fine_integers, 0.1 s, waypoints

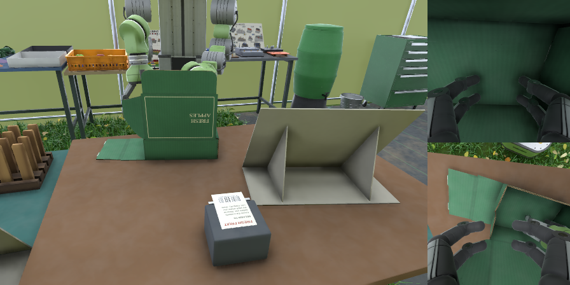R 588 -117 151, 16 8 -98, -32 95 3, 41, tips 18 -28 130, 18 28 131, -18 28 131, -18 -28 131. L 617 52 18, 20 0 -98, -3 100 0, 65, tips 18 41 143, 18 -40 142, -18 -41 143, -18 41 142. Base. Camera 1497 42 486, -89 8 -45, 7 100 3
58772,-11690,15127,-4757,29344,790,4095,1841,-2847,13036,1842,2848,13059,-1842,2843,13052,-1842,-2820,13054,61719,5196,1761,-384,29376,25,6519,1838,4126,14266,1842,-3992,14218,-1842,-4068,14298,-1842,4089,14238,0,0,0

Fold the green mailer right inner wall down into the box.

59823,-8531,15107,-7231,28816,747,4057,1842,-2862,13104,1842,2759,13049,-1842,2759,13058,-1842,-2828,13045,61709,5356,268,-475,29326,50,6843,1803,4089,14377,1842,-4346,14491,-1842,-4096,14298,-1842,4050,14270,-3,-14,-3
